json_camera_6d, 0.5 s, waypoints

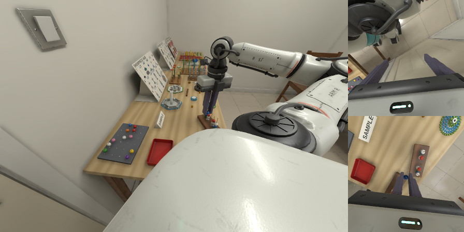R 156 -24 555, -1 77 63, 96 -17 22, 17. L -251 323 -83, 0 77 64, -50 55 -67, 128. Base. Head -60 39. Camera 487, 0 -77 -63
{"right": {"position": [0.156, -0.024, 0.555], "rotation": [-0.279, -0.611, 0.741, 0.960, -0.172, 0.220], "gripper": 0.017}, "left": {"position": [-0.251, 0.323, -0.083], "rotation": [0.865, 0.318, -0.388, -0.501, 0.550, -0.668], "gripper": 0.128}, "base": [0.000, 0.000, 0.000], "head": [-1.045, 0.688]}

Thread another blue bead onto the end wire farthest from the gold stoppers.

{"right": {"position": [0.218, -0.018, 0.564], "rotation": [-0.323, -0.598, 0.733, 0.946, -0.203, 0.252], "gripper": 0.015}, "left": {"position": [-0.251, 0.323, -0.083], "rotation": [0.865, 0.318, -0.387, -0.501, 0.549, -0.668], "gripper": 0.128}, "base": [0.000, 0.000, 0.000], "head": [-1.045, 0.688]}
